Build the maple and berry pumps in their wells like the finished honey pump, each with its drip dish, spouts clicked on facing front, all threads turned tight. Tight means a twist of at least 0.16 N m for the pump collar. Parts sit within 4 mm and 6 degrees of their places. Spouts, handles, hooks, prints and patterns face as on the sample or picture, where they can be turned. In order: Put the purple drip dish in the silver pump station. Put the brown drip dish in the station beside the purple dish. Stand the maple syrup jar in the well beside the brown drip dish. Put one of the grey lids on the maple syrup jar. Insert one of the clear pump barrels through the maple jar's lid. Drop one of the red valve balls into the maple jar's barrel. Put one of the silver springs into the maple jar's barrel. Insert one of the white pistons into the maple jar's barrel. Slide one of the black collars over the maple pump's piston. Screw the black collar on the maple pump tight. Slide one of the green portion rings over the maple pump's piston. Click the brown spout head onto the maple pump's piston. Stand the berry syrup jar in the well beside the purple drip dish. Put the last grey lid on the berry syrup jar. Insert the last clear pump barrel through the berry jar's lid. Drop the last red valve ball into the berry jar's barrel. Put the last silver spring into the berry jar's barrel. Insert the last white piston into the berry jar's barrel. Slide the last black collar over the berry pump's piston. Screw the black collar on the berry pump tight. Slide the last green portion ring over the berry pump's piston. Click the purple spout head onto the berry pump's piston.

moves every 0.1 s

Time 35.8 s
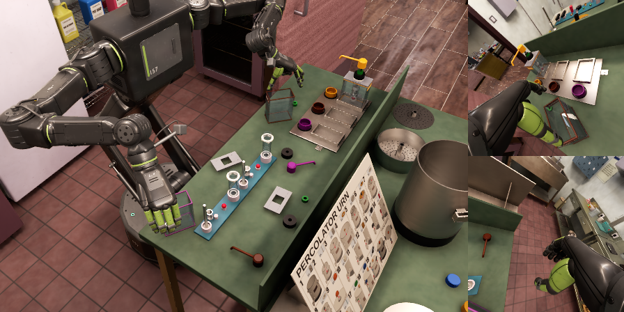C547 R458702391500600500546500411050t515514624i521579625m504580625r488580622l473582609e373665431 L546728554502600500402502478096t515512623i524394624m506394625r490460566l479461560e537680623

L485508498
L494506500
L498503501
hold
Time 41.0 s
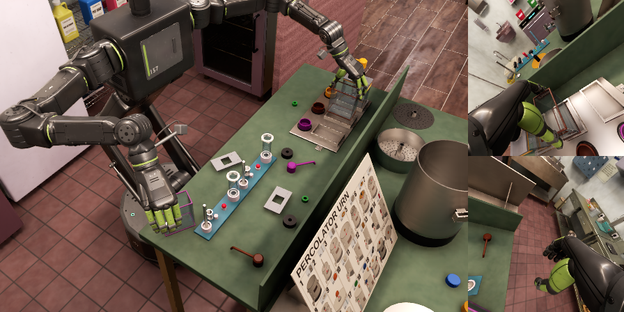C547 R459702392500600500546500411050t515514624i521579625m504580625r488580622l473582609e373664431 L602731548501600500418501557096t514514622i524396625m506402625r490457556l478458551e537679625

hold
L498499500
Lt502483505i499506502
hold
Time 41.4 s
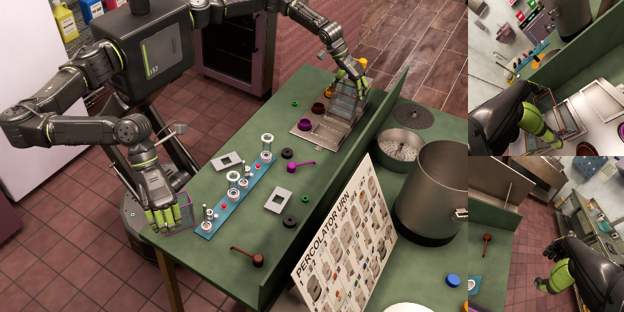C547 R459702392500600500546500411050t515514624i521579625m504580625r488580622l473582609e373664431 L602731548501600499418502557096t514514622i524396625m506402625r490457556l478458551e537679625

hold
hold
L498498500
Lt499484504
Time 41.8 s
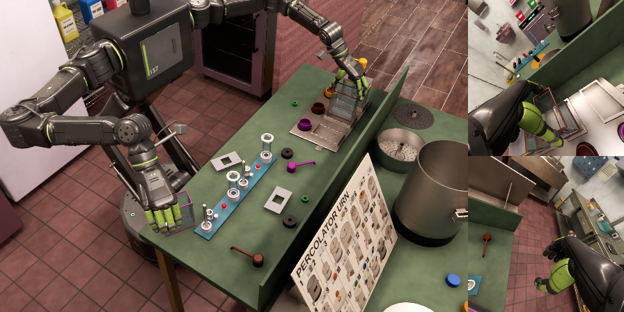C547 R459702392500600500546500411050t515514624i521579625m504580625r488580622l473582609e373664431 L602731548501600499418501557096t516512623i524395625m506401625r490457556l478458551e537679625

hold
hold
hold
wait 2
L499499501
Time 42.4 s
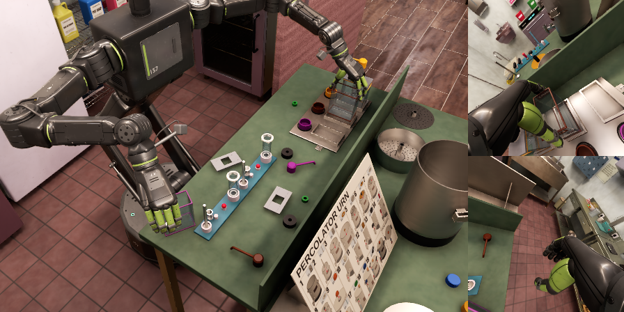C547 R459702392500600500546500411050t515514624i521579625m504580625r488580622l473582609e373664431 L602731548501600499418502557096t515512623i524395625m506401625r490457556l478458551e537679625

L500500501498500501500
L500501501497500502500
L500501500498500502500
L500501500499500501500
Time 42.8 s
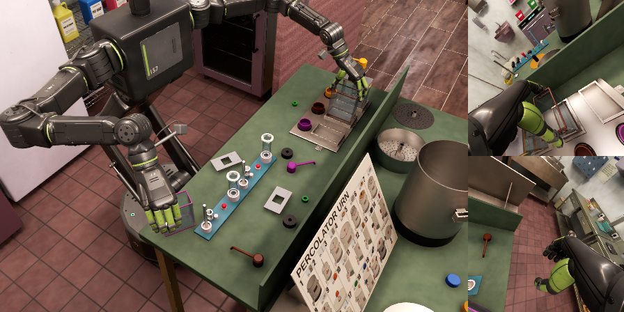C547 R459702392500600500546500411050t515514624i521579625m504580625r488580622l473582609e373664431 L602732548499600497418501557096t515512623i524395625m506401625r490457556l478458551e537680625

L499500500
L499501501
L499502501
L499503501
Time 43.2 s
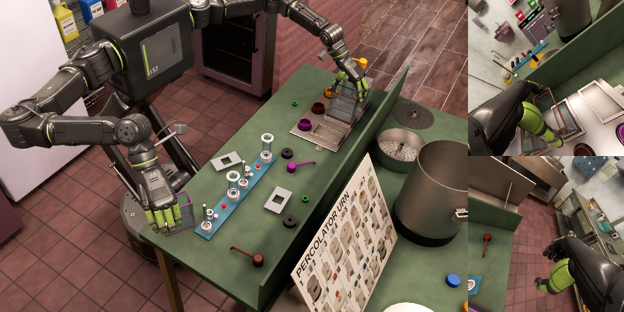C547 R459702392500600500546500411050t515514624i521579625m504580625r488580622l473582609e373664431 L602733548499600496418501557096t515512623i524395625m506401625r490457556l478458551e537680625

L499504500
L499498500
hold
L500499501
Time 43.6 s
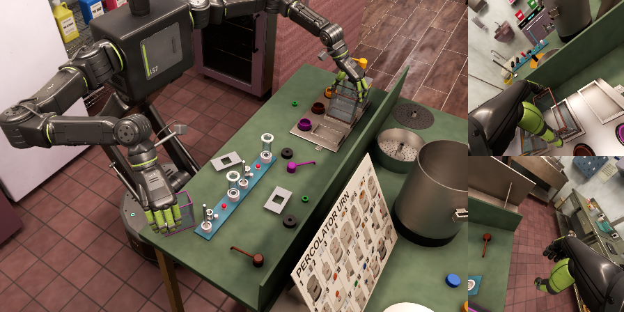C547 R459702391500600500546500411050t515514624i521579625m504580625r488580622l473582609e373664431 L602733548499600496418501557096t515512623i524395625m506401625r490457556l478458551e537680624

hold
hold
hold
L499496501
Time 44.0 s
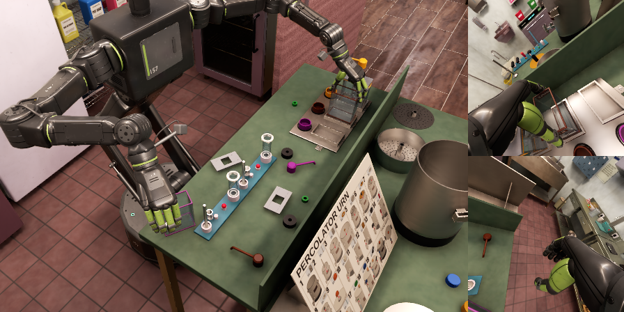C547 R459702392500600500546500411050t515514624i521579625m504580625r488580622l473582609e373664431 L602733548499600496418501557096t515512623i524395625m506400625r490457556l478458551e537680625

L499494501
L499492500t499484504i499506502m501509500
L499493500
L499495500
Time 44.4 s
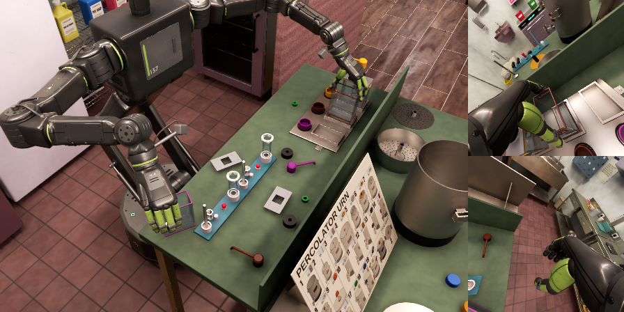C547 R459702392500600500546500411050t515514624i521579625m504580625r488580622l473582609e373664431 L602731548499600496418501557096t514512623i524395625m506400625r490457556l478458551e537680625

hold
hold
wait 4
L499499501499500500500
L499500501498500501500
